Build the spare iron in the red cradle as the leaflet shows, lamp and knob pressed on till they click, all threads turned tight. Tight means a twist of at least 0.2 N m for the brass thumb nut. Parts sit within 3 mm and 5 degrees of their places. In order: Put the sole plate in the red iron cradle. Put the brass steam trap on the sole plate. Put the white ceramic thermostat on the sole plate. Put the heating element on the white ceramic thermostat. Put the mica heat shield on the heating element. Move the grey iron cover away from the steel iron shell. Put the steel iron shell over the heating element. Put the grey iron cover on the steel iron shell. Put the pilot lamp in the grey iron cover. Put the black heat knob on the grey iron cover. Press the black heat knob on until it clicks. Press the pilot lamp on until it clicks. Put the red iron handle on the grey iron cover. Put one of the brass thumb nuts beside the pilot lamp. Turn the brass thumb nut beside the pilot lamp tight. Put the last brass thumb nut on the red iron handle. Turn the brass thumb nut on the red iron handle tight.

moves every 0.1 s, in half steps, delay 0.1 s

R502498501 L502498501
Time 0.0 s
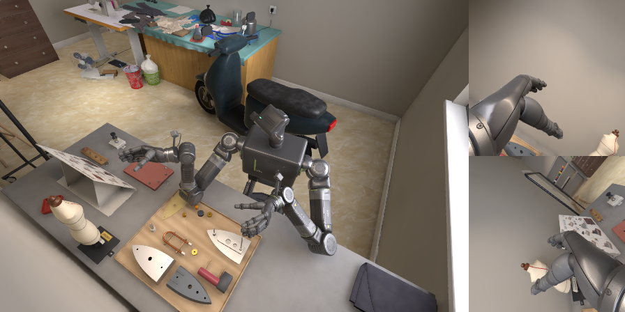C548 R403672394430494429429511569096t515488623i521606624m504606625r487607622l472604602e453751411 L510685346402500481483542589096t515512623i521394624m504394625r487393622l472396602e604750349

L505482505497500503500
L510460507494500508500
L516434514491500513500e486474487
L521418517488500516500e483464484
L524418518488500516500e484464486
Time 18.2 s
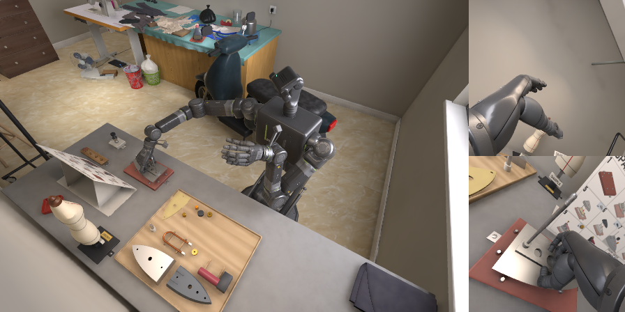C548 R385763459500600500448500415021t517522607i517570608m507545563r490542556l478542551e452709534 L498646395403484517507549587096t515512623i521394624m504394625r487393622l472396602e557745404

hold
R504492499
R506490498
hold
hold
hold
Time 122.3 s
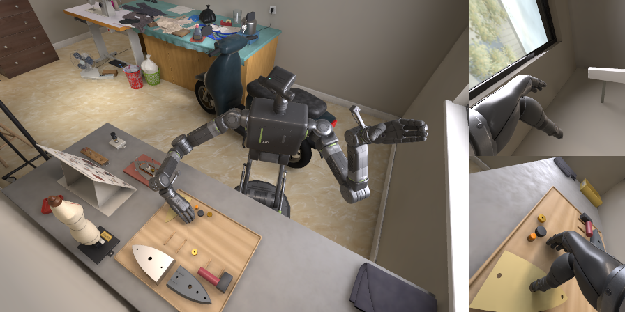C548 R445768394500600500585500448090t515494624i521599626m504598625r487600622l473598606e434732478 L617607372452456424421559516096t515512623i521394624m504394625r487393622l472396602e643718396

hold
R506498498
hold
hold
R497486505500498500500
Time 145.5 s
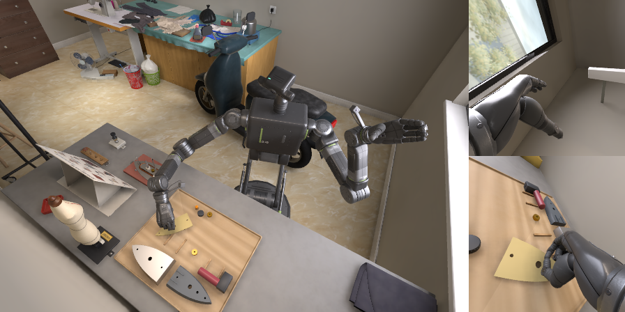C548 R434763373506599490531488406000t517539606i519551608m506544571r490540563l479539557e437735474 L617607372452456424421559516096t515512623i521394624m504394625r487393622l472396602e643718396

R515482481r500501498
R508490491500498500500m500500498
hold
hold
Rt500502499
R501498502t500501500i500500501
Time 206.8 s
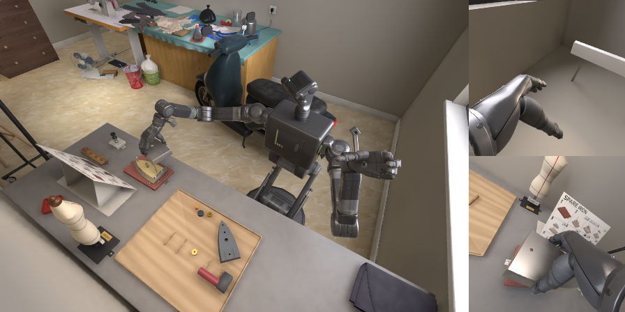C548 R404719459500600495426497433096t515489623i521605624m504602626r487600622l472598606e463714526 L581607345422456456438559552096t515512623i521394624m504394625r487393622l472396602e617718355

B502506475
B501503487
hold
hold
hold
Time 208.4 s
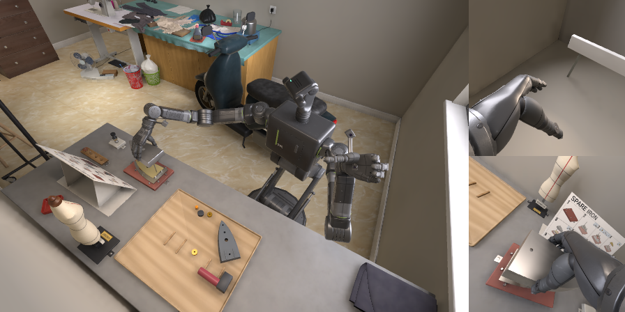C548 R391728458501600493446495416096t515489623i521605624m504602626r487600622l472598606e464713514 L574607344419456461441559556096t515512623i521394624m504394625r487393622l472396602e609717350

hold
hold
R504494499
hold
Rt498518502i500488503m500484501
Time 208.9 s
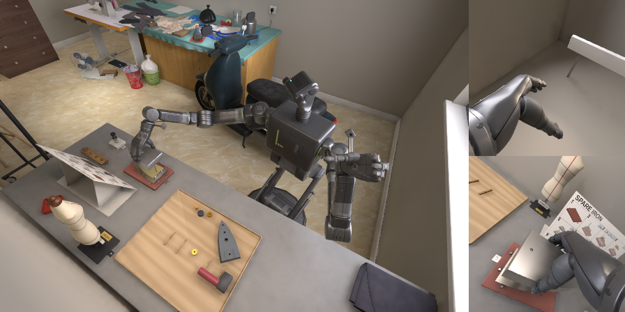C548 R389731457501600493448494415096t515489623i521605624m504602626r487600622l472598606e464713513 L575607344419456461441559556096t515512623i521394624m504394625r487393622l472396602e609717350

hold
hold
hold
hold
R502494501495500497500
R502492501493500496500
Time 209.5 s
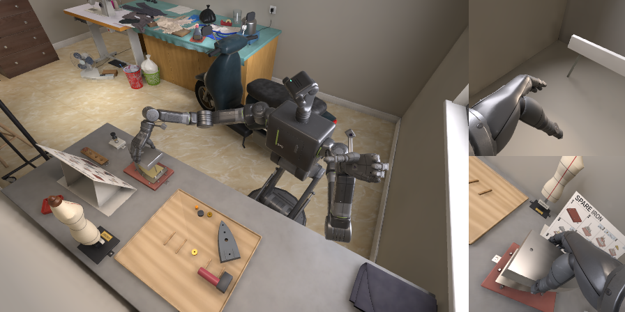C548 R389731457501600493448494415096t515489623i520605624m504602626r487600622l472598606e464713513 L574607344419456461441559556096t515512623i521394624m504394625r487393622l472396602e609717350

R502492501495500495500
hold
hold
hold
hold
hold
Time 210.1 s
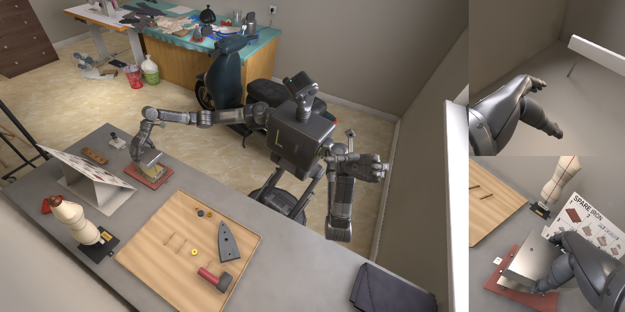C548 R389731457504599490448493415096t515489623i521605624m504602626r487600622l472598606e464713512 L574607344419456461441559556096t515512623i521394624m504394625r487393622l472396602e609717350

Rt496518502i501488503
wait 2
R502498501
R502502501501500502500
R502506501
R504508499
R502508499
R504508499
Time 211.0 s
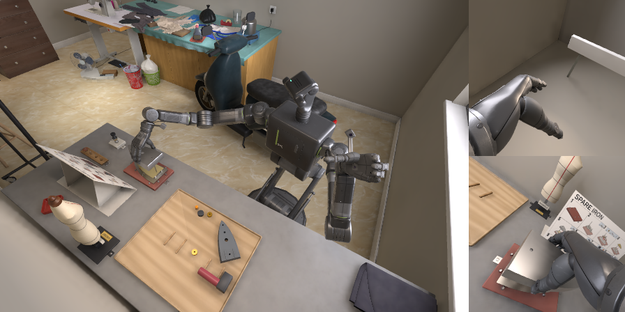C548 R389733457503599490448493415096t515489623i521605624m504602626r487600622l472598606e464714513 L574607344419456461441559556096t515512623i521394624m504394625r487393622l472396602e609717350

R504508501
R504504501
hold
hold
R502512499
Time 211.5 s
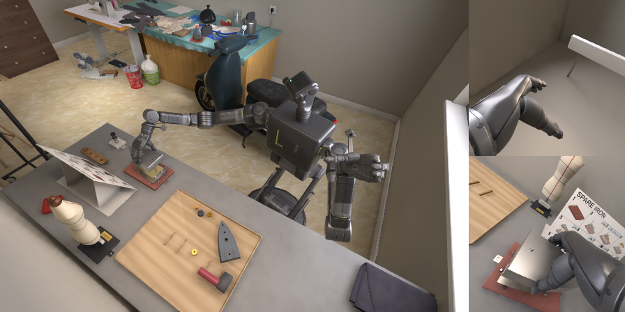C548 R389735457503599490448493415096t515489623i521605624m504602626r487600622l472598606e464715513 L574607344419456461441559556096t515512623i521394624m504394625r487393622l472396602e609717350

R502530499
R502544499
R502544499
R504540499
R504534501
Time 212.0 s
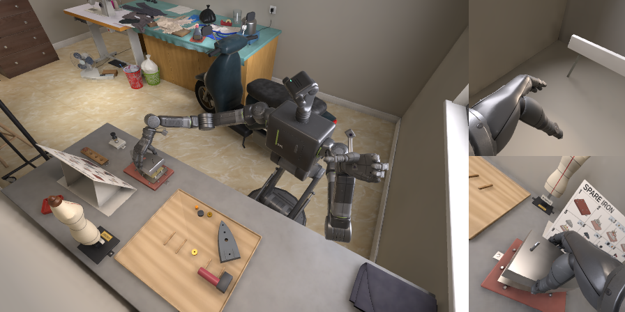C548 R389744457503599490448493415096t515489623i521605624m504602626r487600622l472598606e465718514 L574607344419456461441559556096t515512623i521394624m504394625r487393622l472396602e609717350

R504520501i500489503r501492501
hold
hold
hold
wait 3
R502498499
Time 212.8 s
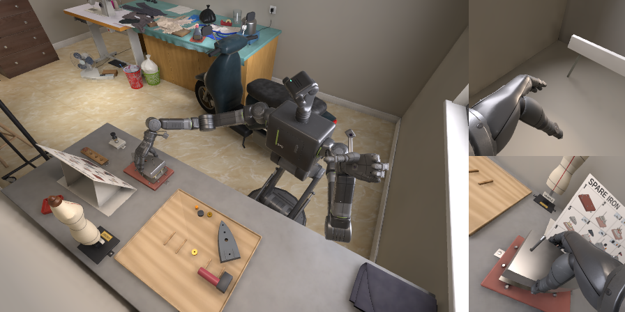C548 R389748457503599490448493415096t515489623i521605624m504602626r488600622l472598606e466721514 L575607344419456461441559556096t515512623i521394624m504394625r487393622l472396602e609717350

R502502499
R502506499498502501500
R502508501
R502508501
R502508501
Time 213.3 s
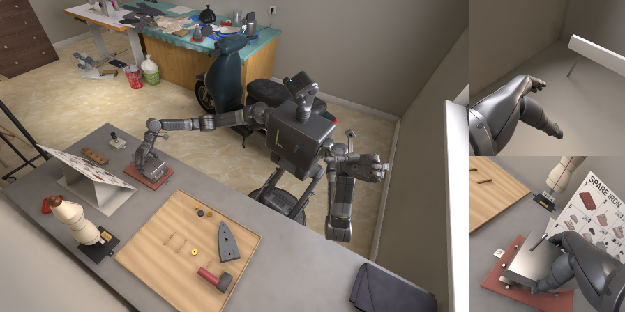C548 R389750457503599489447492416096t515489623i521605624m504602626r488600622l472598606e467722514 L574607344419456461441559556096t515512623i521394624m504394625r487393622l472396602e609717350

R504508499
R504508499
R502508499
R502508499
R502506499
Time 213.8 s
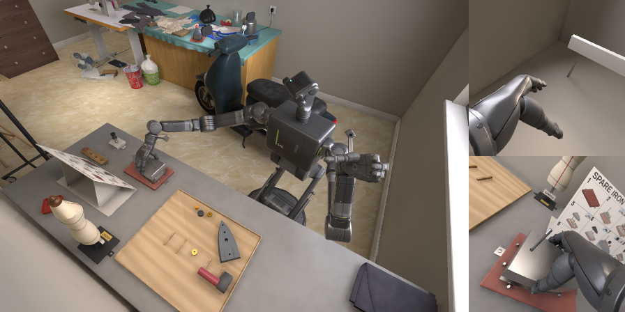C548 R389754457503599489447492416096t515489623i521605624m504602626r488600622l472598606e467723514 L575607344419456461441559556096t515512623i521394624m504394625r487393622l472396602e609717350

R504506501
R502508501
R502508501
R502508499
R504508499
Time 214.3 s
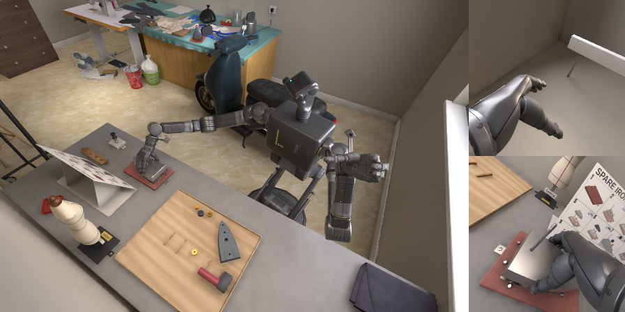C548 R389757457503599489447492416096t515489623i521605624m504602626r488600622l472598606e468724514 L574607344419456461441559556096t515512623i521394624m504394625r487393622l472396602e609717350

R504508499
R502508501
R502506501
hold
hold
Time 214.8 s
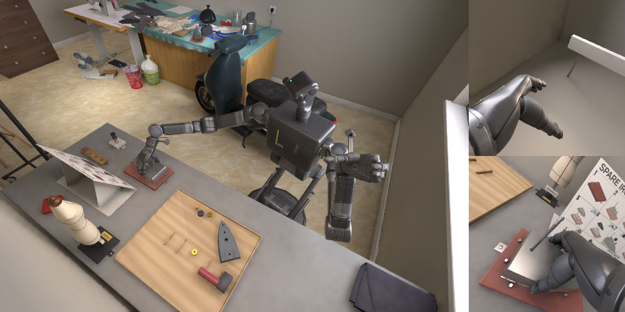C548 R389760457503599489447492416096t515489623i521605624m504602626r488600622l472598606e468725514 L574607344419456461441559556096t515512623i521394624m504394625r487393622l472396602e609717350

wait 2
R502498499t497513502i500492503m501489501r500495501
Rt499504501i500498501m500497501r500498500
R502500499t500499500i500500499m500501500r500501500
Rt500499500i500501499m500502500r500502500l500501499
Rt500499500i500502498m500502499r500503500l500502499
Rt500499500i500503498m500503499r500503500l500503499
Rt500497499i500512494m500507497r500508498l500508496
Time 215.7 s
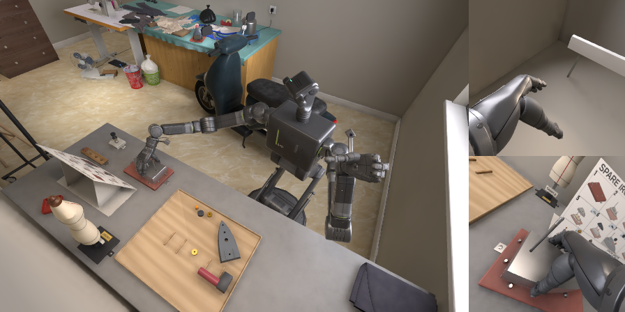C548 R389760457503599489447492416096t515484622i521606624m504604626r487602622l472599605e468725514 L575607344419456461441559556096t515512623i521394624m504394625r487393622l472396602e609717350

Rt500491494i500517489m500511494r500512495l501508495
Rt500493494i501517487m500508495
Ri501507494r500506496l500505497
Rt500502500i500498501
Ri500493506m500501500r500501499l499504497
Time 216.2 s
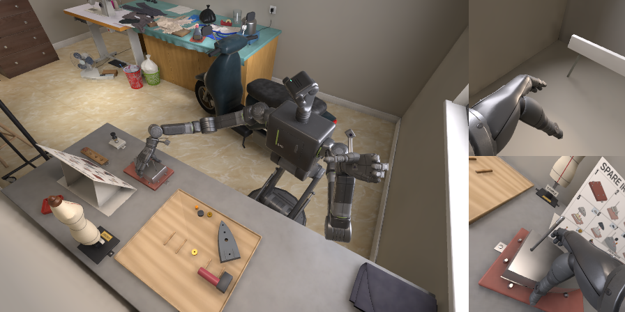C548 R389760457503599489447492416096t515476617i521622613m504614620r487614617l473608600e468726514 L574607344419456461441559556096t515512623i521394624m504394625r487393622l472396602e609718350

Rt503502501i500493505l499504497
Rl500503498
hold
Rt498501500
R502494501
hold
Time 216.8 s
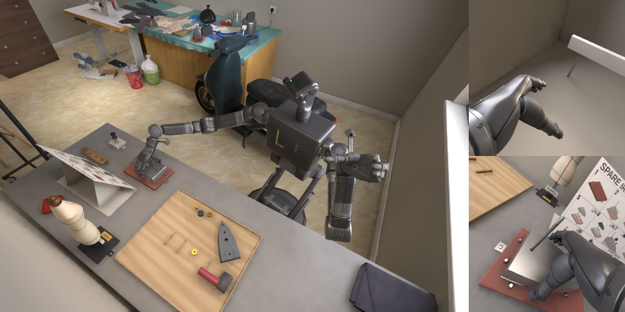C548 R389760457503599489447492416096t517479618i521614619m504615620r487615617l472612597e468726514 L575607344419456461441559556096t515512623i521394624m504394625r487393622l472396602e609717350

R504488501
R504466499
R504436499
R505406496
R516394489500502500500
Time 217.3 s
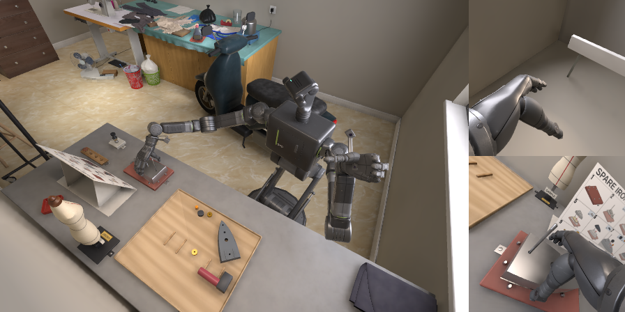C548 R389754457503599489447492416096t515480618i521614619m504615620r487615617l472612597e468724514 L574607344419456461441559556096t515512623i521394624m504394625r487393622l472396602e609717350

R537402469502506499500
R558424448502510499500
R574462431504514499500
R584490422502516499500
R589508419502518499500e511530495
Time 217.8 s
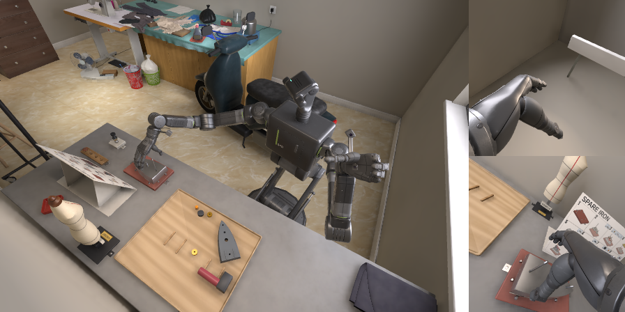C548 R399735448502599490442493419096t515480618i521614619m504615620r487615617l472612597e466721515 L575607344419456461441559556096t515512623i521394624m504394625r487393622l472396602e609717350

R587512419502518499500
R587514419502518499500
R587514419502516499500
R587516419502516499500
R587514419501516498500
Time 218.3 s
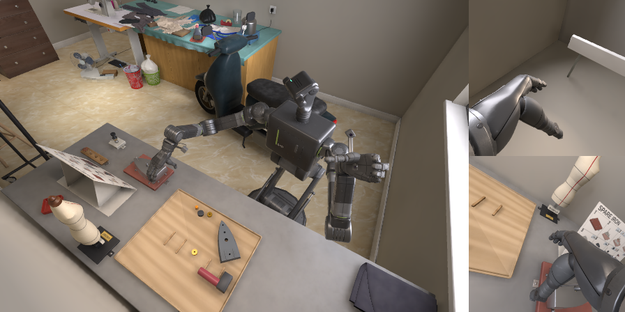C548 R420738428500600492430495428096t515480618i521614619m504615620r487615617l472612597e469728510 L575607344419456461441559556096t515512623i521394624m504394625r487393622l472396602e609717350

R586514422501518498500
R587514419502518499500
R586514422504516499500
R586512422504516499500
R588514421504516499500
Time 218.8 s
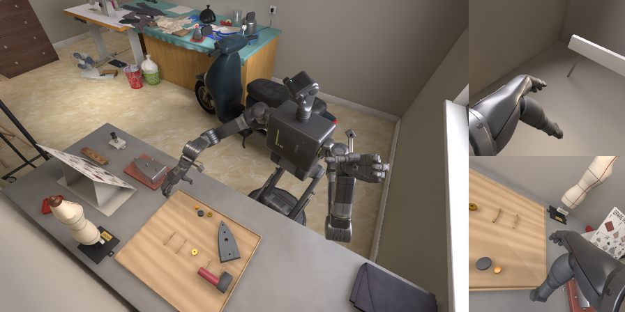C548 R441742409500600494421496439096t515480618i521614619m504615620r487615617l472612597e472734494 L575607344419456461441559556096t515512623i521394624m504394625r487393622l472396602e609717350

R585514420502516501500
R586516422502516499500
R586514422502518499500
R586514422502518499500e543496411
R584514422502516499500e535480417
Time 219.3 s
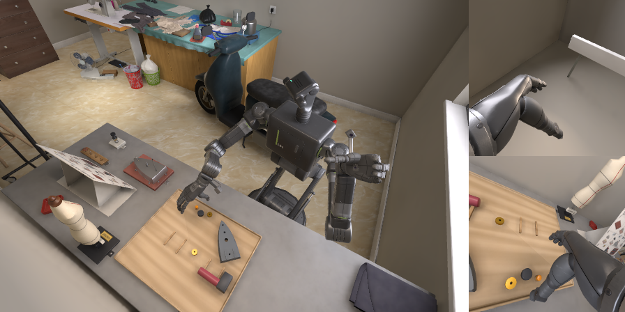C548 R462746389500600496413498451096t515480618i521614619m504615620r487615617l472612597e481736472 L575607343419456461441559556096t515512623i521394624m504394625r487393622l472396602e609717350

R586514422502516499500e528462421
R584514422502516499500e533458420
R584514422502516499500e553466416
R584516422502516499500e567472414
R583520425502516499500e566462419
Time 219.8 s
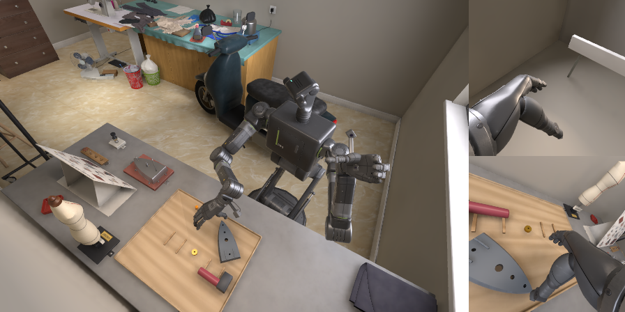C548 R483751369500600499407499464096t515480618i521614619m504615620r487615617l472612597e491729452 L575607343419456461441558556096t515512623i521394624m504394625r487393622l472396602e609717350

R575526433502516499500e558452432
R555530451500512500500e544458450
R535532469500508500500e531474470
R514522490e513492488
hold
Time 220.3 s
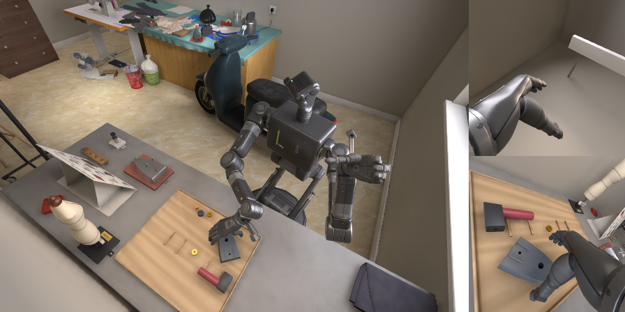C548 R499758354500600501403500475096t515480618i521614619m504615620r487615617l472612597e504720437 L575607343419456461441558556096t515512623i521394624m504394625r487393622l472396602e609717350

hold
hold
hold
R501498502
Rt500502502i500496502m500497502r500498502l500497502
Rt500508505i500495503m500495503r500492505l500492505
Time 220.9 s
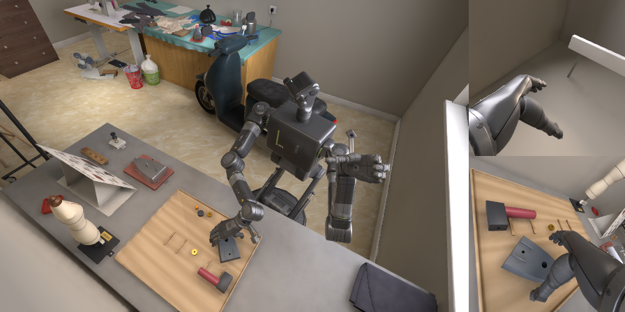C548 R499759354500600500403500476096t515480618i521614619m504615620r487615617l472612597e504720437 L575607343419456461441559556096t515512623i521394624m504394625r487393622l472396602e609717350

Rt500509505i500495503m500495503r500495503l500495504
Rt500506503i500496503m500495503r500494503l500495503
Rt500504501i500495502m500495502r500496501l500498502
Rt500505502i500497501m500499500r500497501
Rt500515504i500493502m500497500
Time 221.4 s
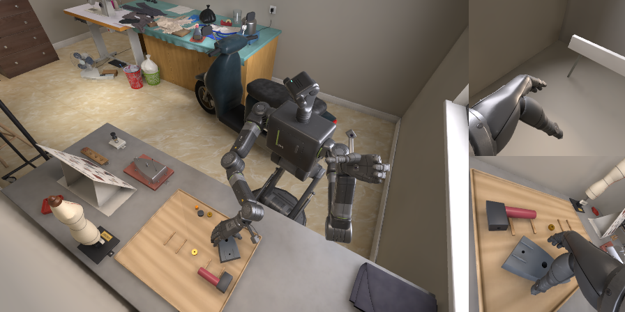C548 R499759354500600500403500476096t515488623i521606624m504607625r487607621l472605602e504720437 L575607343419456461441559556096t515512623i521394624m504394625r487393622l472396602e609717350

Rt500501500i500501500m500499500
Rt500512503i500492503m500494502
Rt500492498i500501500m500499501
hold
hold
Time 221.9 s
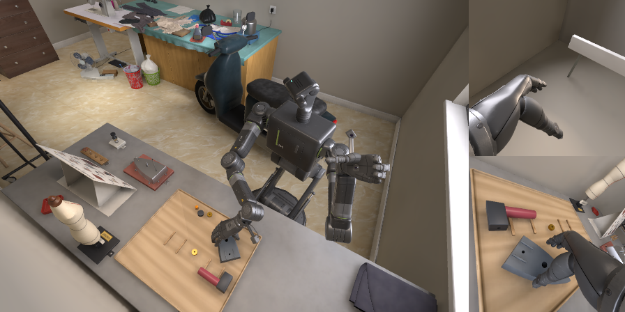C548 R499759354500600500403500476092t515496625i521602626m504604626r487606621l472604602e504720437 L575607343419456461441559556096t515512623i521394624m504394625r487393622l472396602e609717350

Ri500503499
hold
R499498504
hold
hold
hold
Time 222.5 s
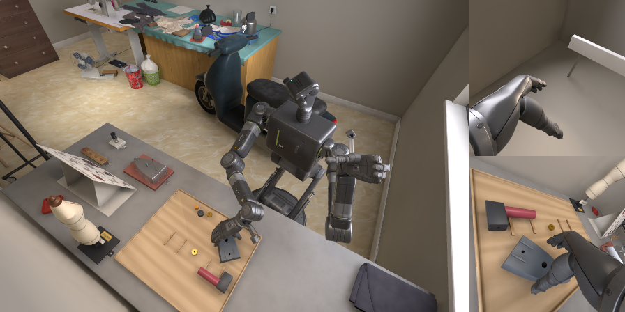C548 R499759354500600500403500476096t515489623i521604625m504605625r487606621l472604602e504720437 L575607343419456461441559556096t515512623i521394624m504394625r487393622l472396602e609717350

R497514505e497498503
R497530505e493498504
R495536505e493500504
R499530502e497500503
R499522502e498498501
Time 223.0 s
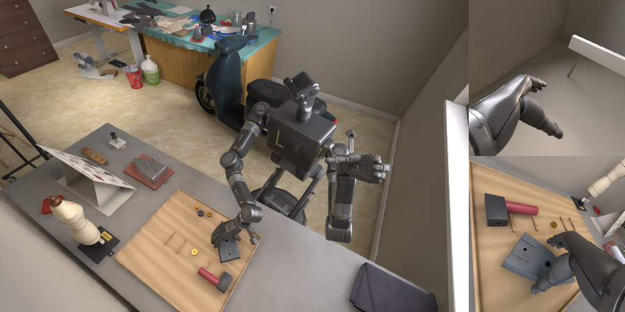C548 R499765355500600500403500476096t515489623i521604625m504605625r487606621l472604602e503720438 L575607343419456461441559556096t515512623i521394624m504394625r487393622l472396602e609717350

R499516502e500498500
hold
R501500502
hold
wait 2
Rt500503501i500495501m500495500r500494500l500498501
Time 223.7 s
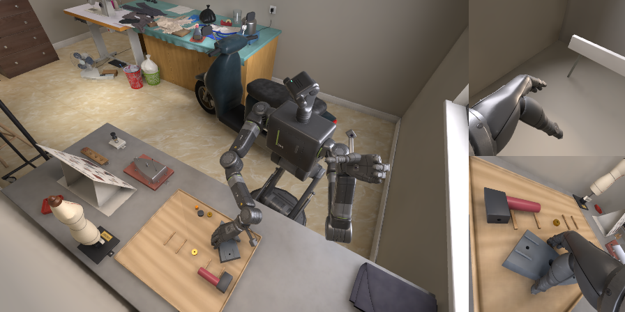C548 R499768354500600500403500476096t515489623i521604625m504605625r487606621l472604602e503720438 L575607343419456461441559556096t515512623i521394624m504394625r487393622l472396602e609717350

Ri500495501
Ri500497500l500498501
Rt500505501i500503499m500495500r500494500
Rt500505500i500508498m500495500r500494500l500501500
Rm500495500r500494500l500502499
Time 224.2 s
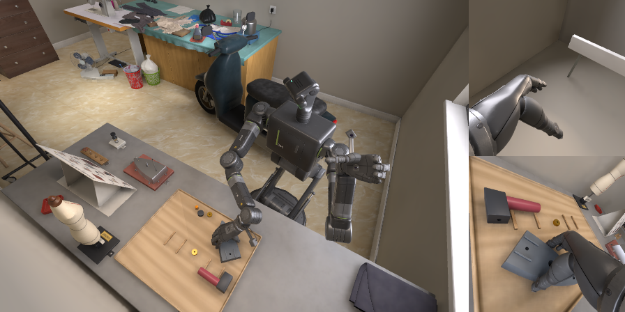C548 R499768354500600500403500476089t515494625i521596627m504599625r487598621l472602603e503720438 L575607343419456461441559556096t515512623i521394624m504394625r487393622l472396602e609717350

Rt500503500m500495500r500494500l500504498
Rt500505500m500495500r500494500
Rt500505500m500495500r500494500
Rt499500500m500499500r500495500
Rt500510501i500495501m500497500r500504500l500499501
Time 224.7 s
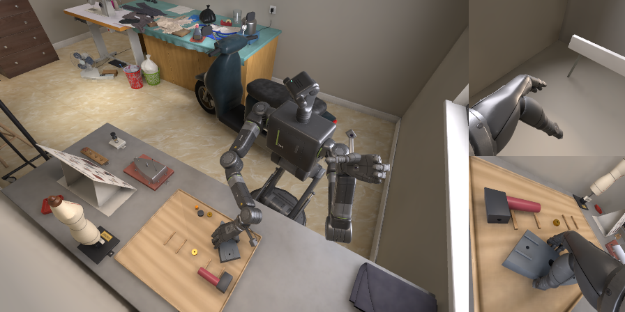C548 R499768354500600500403500476085t515498624i521603625m504593625r487589621l472606601e503720438 L575607343419456461441559556096t515512623i521394624m504394625r487393622l472396602e609717350

Rt500522501i500489503m500494500
Rt501532499i500485503m500492499l500498501
Rt501528499m501490499r500501500l500498501
Rt501527499i500489502m501488499r500495500l500498501
Ri500487502m501485499l500497501
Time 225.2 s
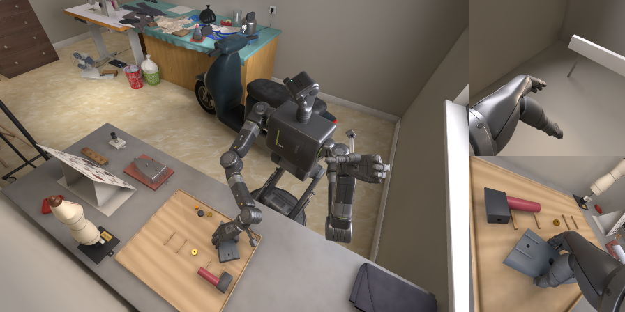C548 R499768354500600500403500476078t516503625i521598627m504595625r487593621l472601604e503720438 L575607343419456461441559556096t515512623i521394624m504394625r487393622l472396602e609717350

Rt500527498m500485499l500497501
Ri499487502r500498500l500497501
Ri499488502r500499500l499497501
R501496504l499497501
R501480504e493484498
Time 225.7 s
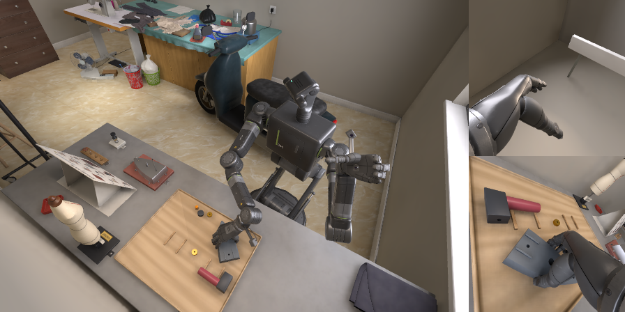C548 R499768354500600500403500476078t516503625i521597627m504594625r487591621l473592608e503720438 L575607343419456461441559556096t515512623i521394624m504394625r487393622l472396602e609717350

R495462505l499502499e481466499
R476444524498494501500e449450517
R453440547500490500500e425456542
R432444567500486500500e410472565
R422454576500484500500e412484579
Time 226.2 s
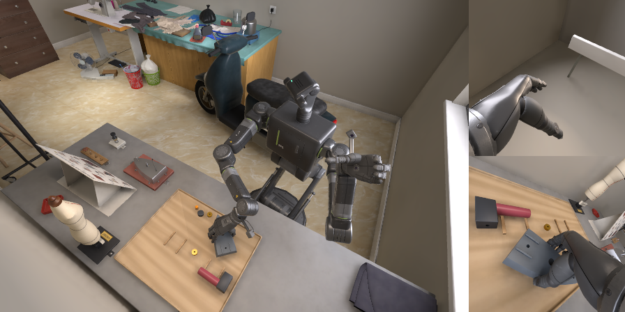C548 R493758360500600500404500471078t516503625i520597627m504594625r487591621l473589609e494713441 L575607343419456461441559556096t515512623i521394624m504394625r487393622l472396602e609717350

R417458580500484500500e417486588
R419460579500484500500e426484592
R419460581499482498500e434484596
R419460579500482500500e442484597
R417460582502482499500t498528498i500488502
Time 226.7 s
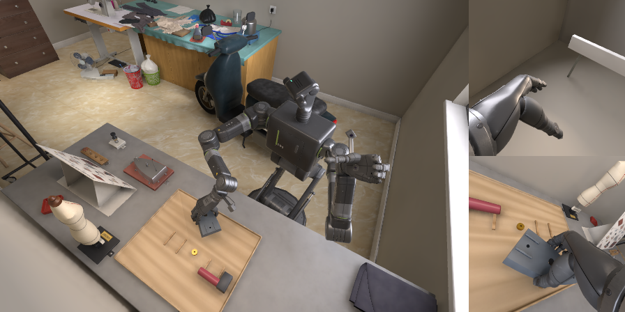C548 R473748379500600500409500458078t516503625i520597627m504594625r487591621l473589609e474709463 L575607343419456461441559556096t515512623i521394624m504394625r487393622l472396602e609717350

R417460580502484499500
R417460580500484500500
R417460580500484500500
R417460582500482500500
R417460582500482500500
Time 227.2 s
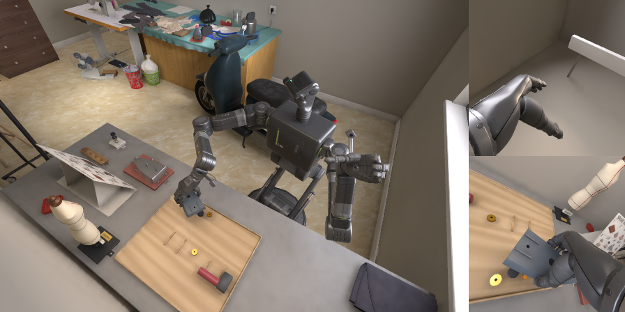C548 R452739398500600500416500445078t515503625i521597627m504594625r487592621l473589609e464705487 L575607344419456461441559556096t515512623i521394624m504394625r487393622l472396602e610717350

R419460579500484500500
R419462579500484500500
R419460579500484500500
R421460579500484500500
R419460579500484500500
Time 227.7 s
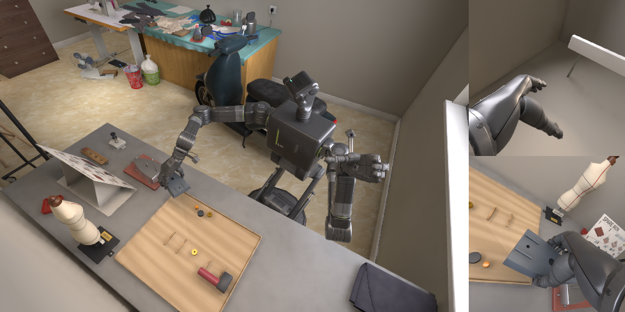C548 R431730417500600500425500434078t514503625i521597627m504594625r487592621l473589609e461702508 L575607344419456461441559556096t515512623i521394624m504394625r487393622l472396602e609717350

R419460579500482500500t501527498r501497501
R421460579500482500500e506482542
R421460579501482502500e505480534
R419460579501484502500e501478518
R419460579501484502500
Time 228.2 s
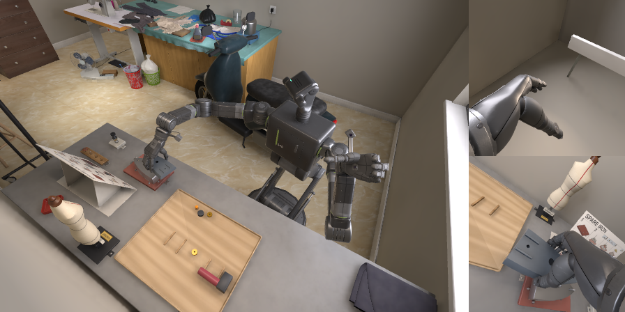C548 R411721436500600500436500423078t515502625i521597627m504594625r488591622l473590609e462697519 L575607344419456461441559556096t515512623i521394624m504394625r487393622l472396602e609717350

R419462579500482500500
R422470576500482500500
R428500570501484502500
R436528562501486502500
R460550541501490502500
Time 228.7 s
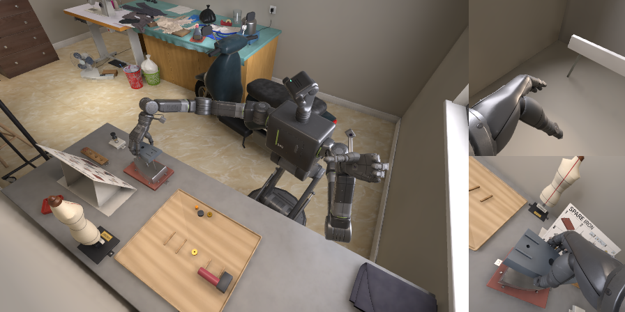C548 R391717455500600500447500415078t515502625i521597627m504594625r488591622l473590609e462693518 L575607344419456461441559556096t515512623i521394624m504394625r487393622l472396602e609717350

R483550519
R498532507
R503510503
hold
R504496499
